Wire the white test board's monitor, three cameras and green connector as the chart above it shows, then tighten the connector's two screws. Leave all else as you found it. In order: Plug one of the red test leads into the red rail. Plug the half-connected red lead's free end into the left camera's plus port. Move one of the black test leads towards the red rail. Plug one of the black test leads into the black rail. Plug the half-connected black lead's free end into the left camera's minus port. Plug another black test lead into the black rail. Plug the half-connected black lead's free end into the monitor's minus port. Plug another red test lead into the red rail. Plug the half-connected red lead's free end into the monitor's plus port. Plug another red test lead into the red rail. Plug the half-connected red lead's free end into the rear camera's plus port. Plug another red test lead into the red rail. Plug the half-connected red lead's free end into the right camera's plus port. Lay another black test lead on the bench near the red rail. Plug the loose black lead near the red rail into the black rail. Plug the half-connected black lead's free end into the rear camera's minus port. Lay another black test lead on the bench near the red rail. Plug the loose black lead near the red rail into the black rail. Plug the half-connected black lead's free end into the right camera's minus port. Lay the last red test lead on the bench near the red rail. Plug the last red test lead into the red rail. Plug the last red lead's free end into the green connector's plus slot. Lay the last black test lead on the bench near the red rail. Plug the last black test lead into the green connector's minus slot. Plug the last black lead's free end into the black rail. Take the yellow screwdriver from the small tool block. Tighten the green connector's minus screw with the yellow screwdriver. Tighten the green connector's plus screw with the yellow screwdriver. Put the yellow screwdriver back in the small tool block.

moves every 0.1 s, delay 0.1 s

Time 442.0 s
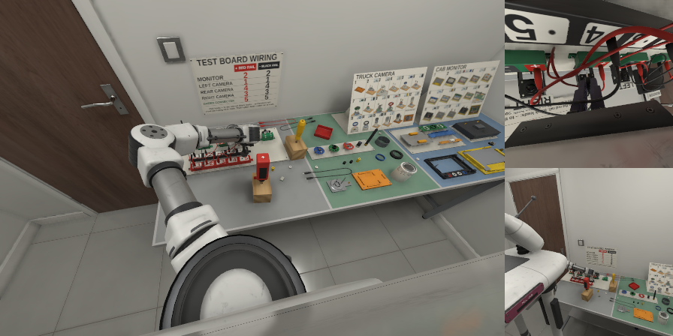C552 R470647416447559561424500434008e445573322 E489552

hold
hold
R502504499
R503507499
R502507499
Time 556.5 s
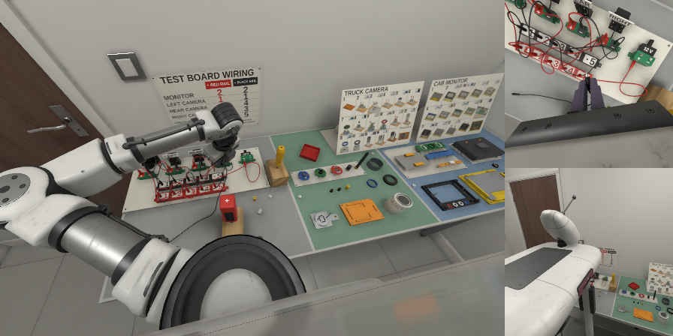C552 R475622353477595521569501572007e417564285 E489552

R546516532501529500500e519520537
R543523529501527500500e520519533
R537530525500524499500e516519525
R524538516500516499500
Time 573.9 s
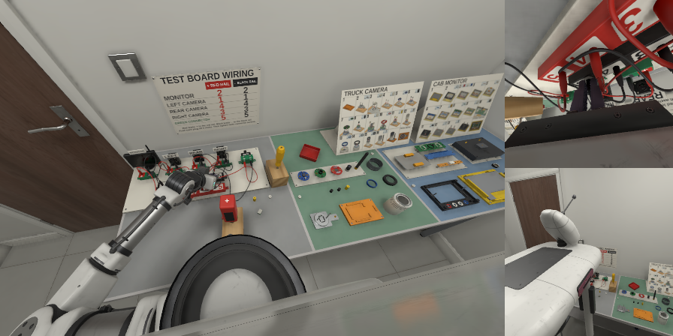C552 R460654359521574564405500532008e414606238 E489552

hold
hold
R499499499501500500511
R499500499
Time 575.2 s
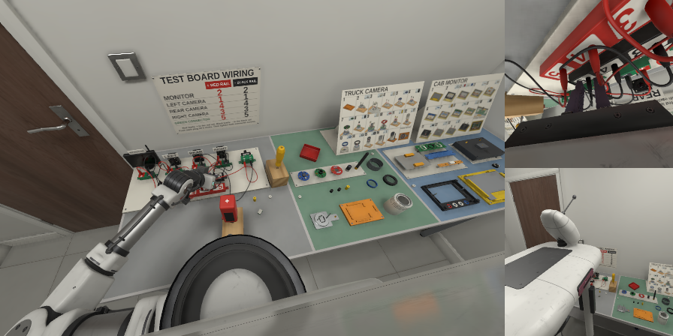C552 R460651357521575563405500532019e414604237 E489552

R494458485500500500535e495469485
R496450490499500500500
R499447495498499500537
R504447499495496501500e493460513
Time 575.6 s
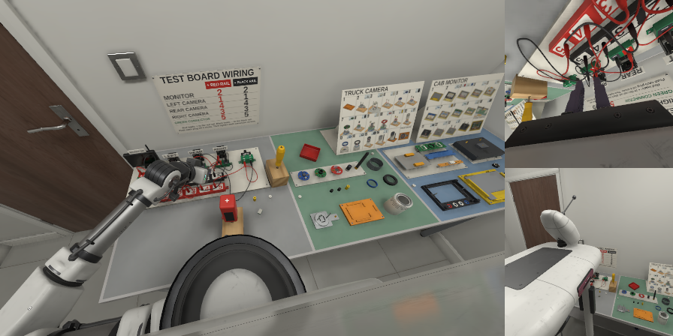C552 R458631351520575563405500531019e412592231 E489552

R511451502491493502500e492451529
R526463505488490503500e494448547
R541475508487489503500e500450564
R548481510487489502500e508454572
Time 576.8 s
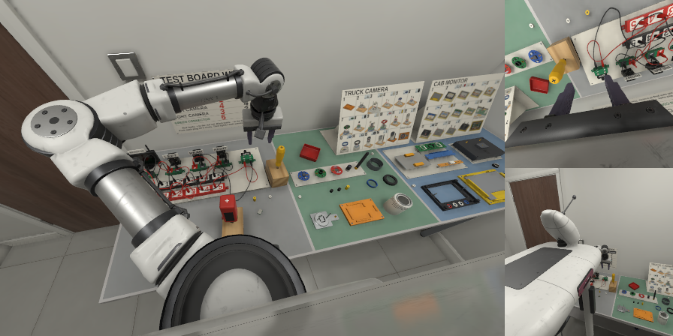C552 R512604361498599514401500486056e433548304 E489552

R543505507489491498500e536504534
R528510505493494498500e524507522
R515514503497497499500e511508511
R505510501499499499500e503505504
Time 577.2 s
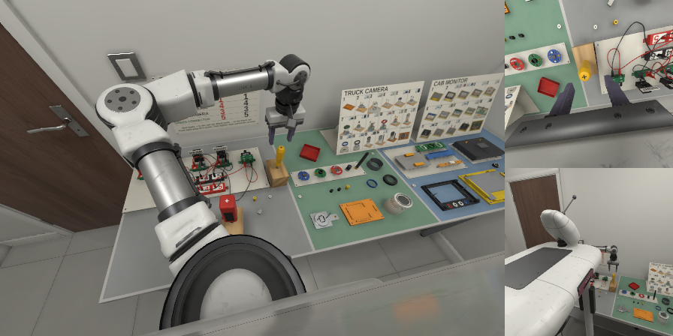C552 R528608363499600500403499475056e448550319 E489552

hold
hold
hold
R502509499
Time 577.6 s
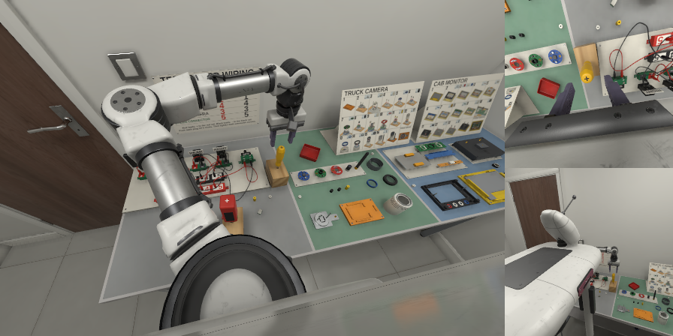C552 R528609364500600500403500475056e449551320 E489552

R504519498
R503525499
R501525499
R500523499
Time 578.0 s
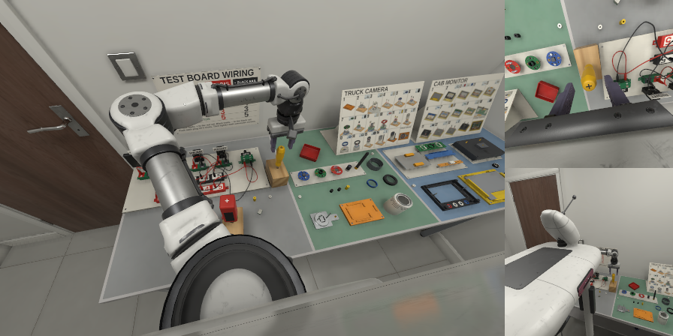C552 R530618363500600500403500475056e449555322 E489552

R500519500e499506501
R500511500
hold
hold
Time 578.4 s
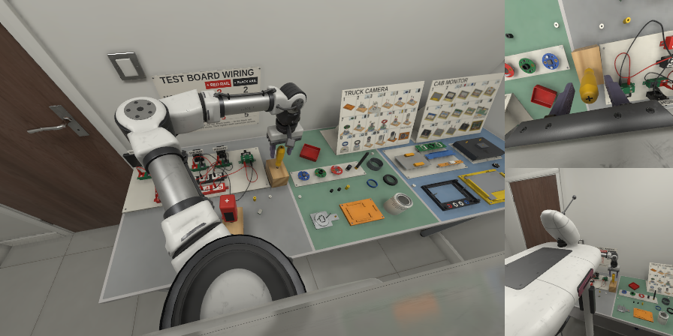C552 R530624363500600500403500475056e449558323 E489552

R500500500500500500460
R500501500500500500460
R500501500500500500460
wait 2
R500499500500500500460
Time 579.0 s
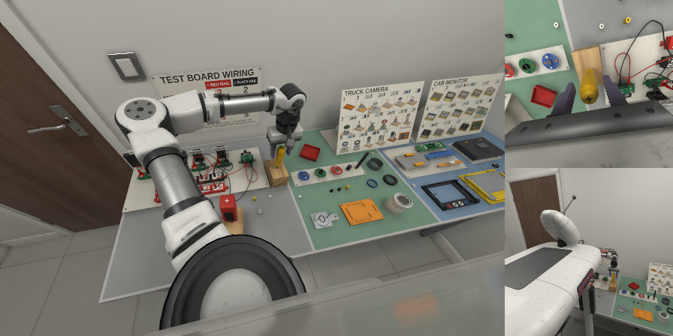C552 R530624363500600500403500475045e449558322 E489552

R500499500500500500470
hold
hold
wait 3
R500488500
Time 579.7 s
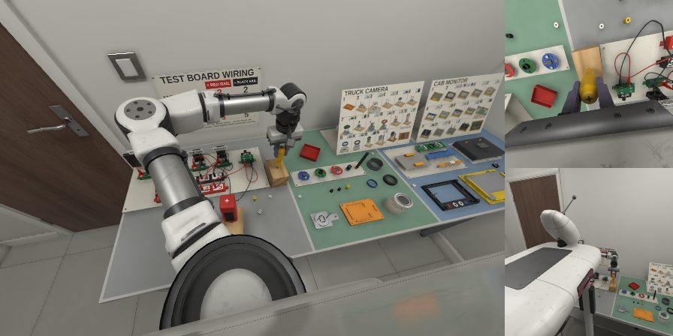C552 R530624363500600500403500475027e449558322 E489552

R500475500
R499468500
R499466501e502483496
R498466502500497500500e502481495
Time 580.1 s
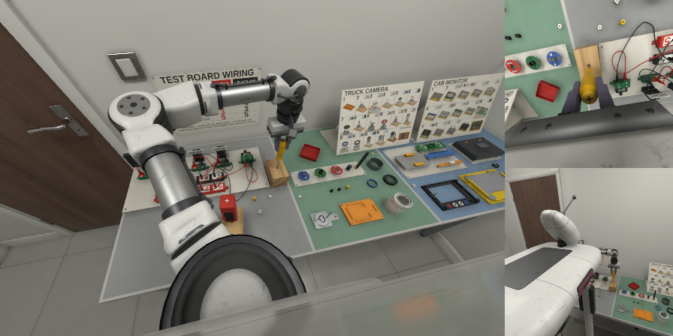C552 R529613363500600500403500475027e449554321 E489552

R494468505500491500500e501482494
R483480514500475500500e496487492
R472492522500459500500e492495492
R467499526500452500500e489508495
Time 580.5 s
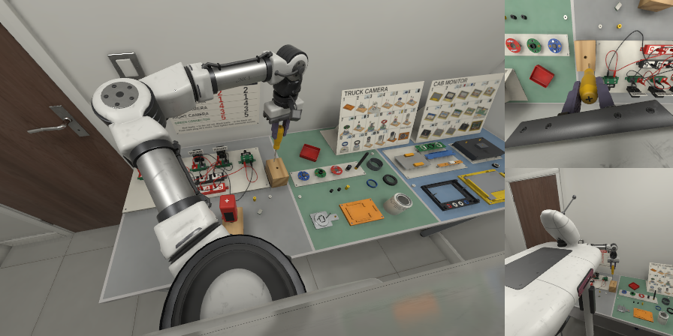C552 R524603367500600500414500450027e449547319 E489552

R466500527500450500500e491505495
R466500527501450500500e494497494
R467500526501451501500e496494494
R469505524500454500500e498497497
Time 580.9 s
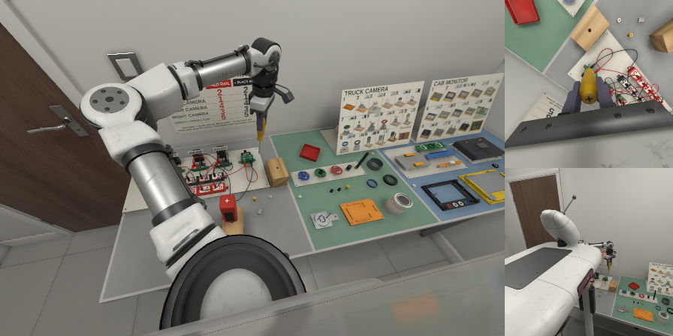C552 R509602379500600500472500404027e445548316 E489552

R473511521500461500500e498500498
R483517513501476500500
R494520505501490501500
R499513500
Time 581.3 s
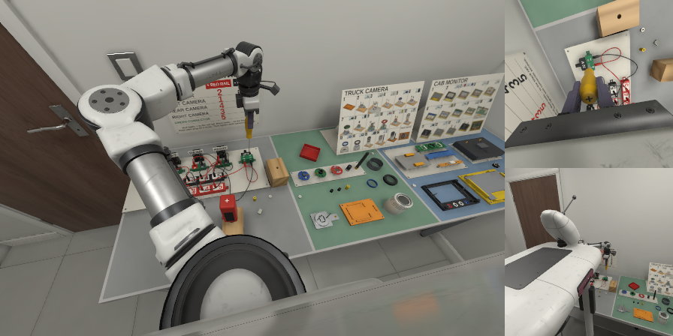C552 R500609386500600500520500402027e444549316 E489552

hold
hold
R501503500500500498500
R501506500501500496500
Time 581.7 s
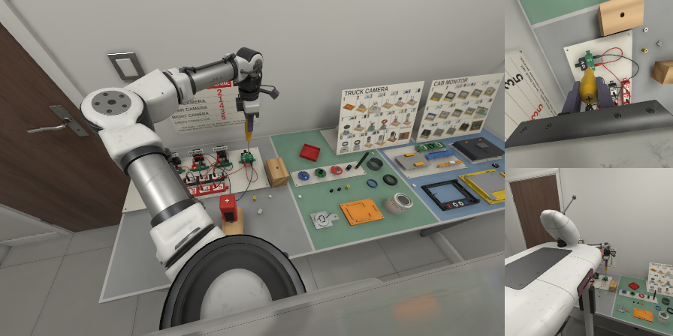C552 R500611386500600500520500402027e444550316 E489552

R501506500
R500505500
R500505500
R500505500
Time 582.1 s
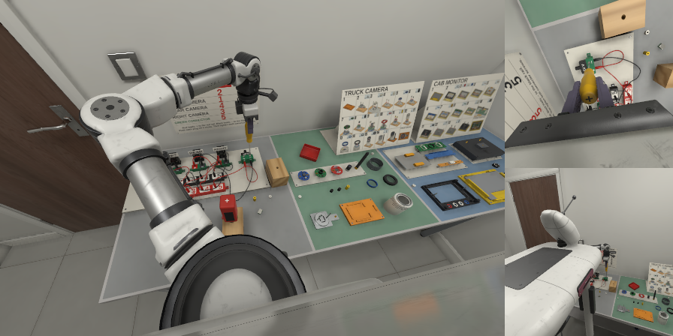C552 R500613386503600501520500402027e442552315 E489552

R500505500
R500504500
hold
hold
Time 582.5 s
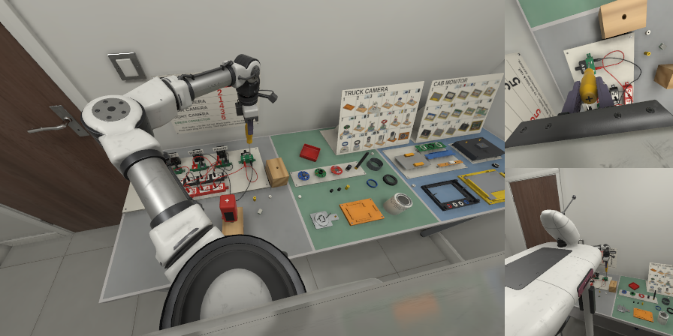C552 R500614387503600501520501402027e442553316 E489552

R500504500500517500500e500502501
R500505500500534500500e499507502
R500505500500546500500e499511503
R500505500499553500500e500513504
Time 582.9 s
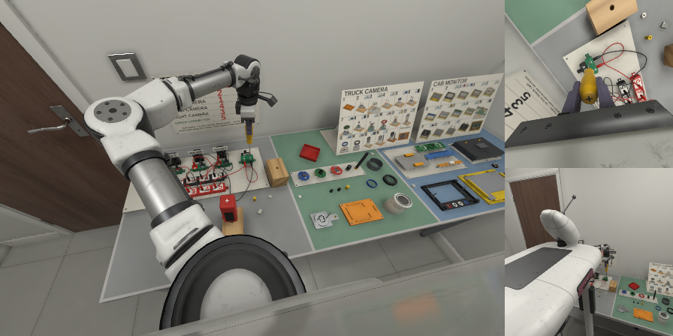C552 R500614387503600500487501401027e442554316 E489552

R500505500499556500500e500511503
R500505500500556500500e500511503
R500505499500556500500e500513504
R500505500499557500500e500511503
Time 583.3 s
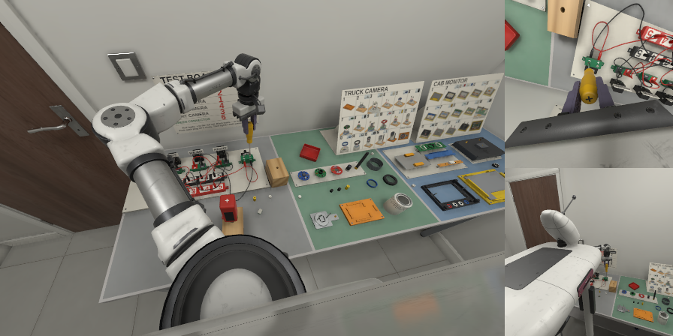C552 R500614387502600498418501442027e442558317 E489552

R500505500499557500500e501508503
R500505500499556500500e501507502
R500505499499556500500e500510502
R499505500499557500500e499509501
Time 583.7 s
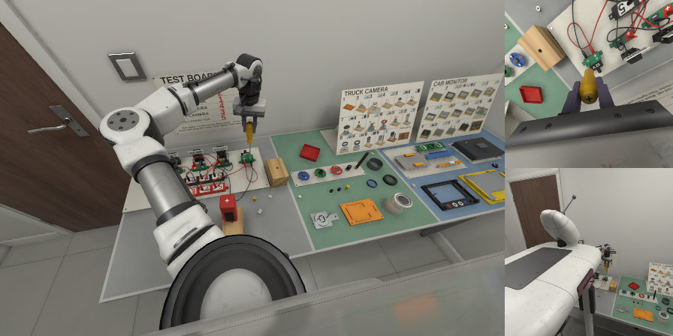C552 R500614387499600498403500523027e443561318 E489552

R499505500499557500500e499508501
R499505500499556500500e499506500
R500504500500556501500e499505500
R500504500500557501500e499508501
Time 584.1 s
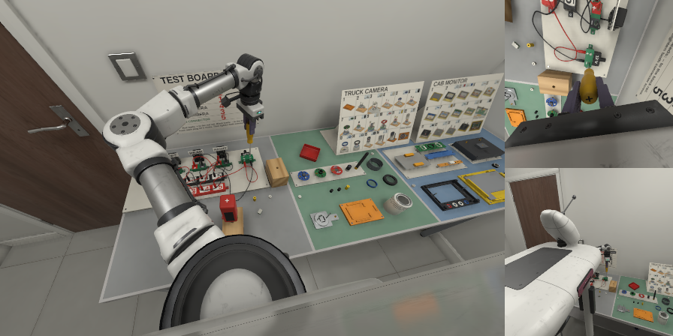C552 R500614387498600499453500588027e442563319 E489552

R499504501499557501500e498506499
R499504501499556500500e498505499
R499504500500556500500e497507499
R500504500500557501500e497508499
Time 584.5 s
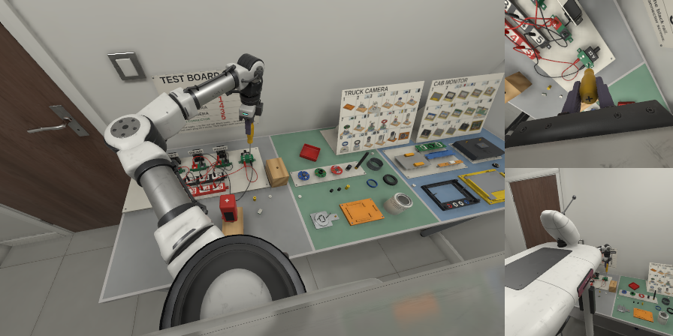C552 R500614387498600501535499594027e442565319 E489552

R500504501500557501500e498506499
R500504501500555501500e498505499
R500504501500549500500e498505499
R500504500500540500500e498505499
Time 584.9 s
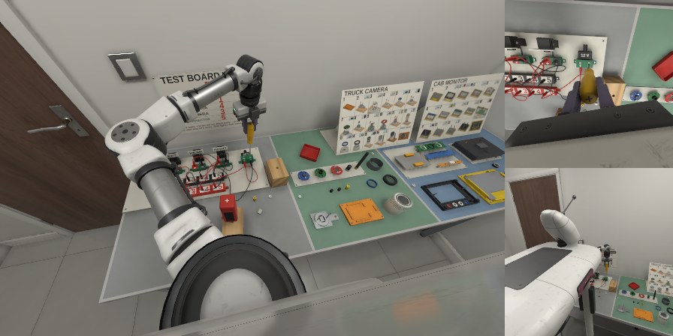C552 R500614387499600503592500538027e441568318 E489552

R500504500500524500500e499505500
Re499501499
hold
hold
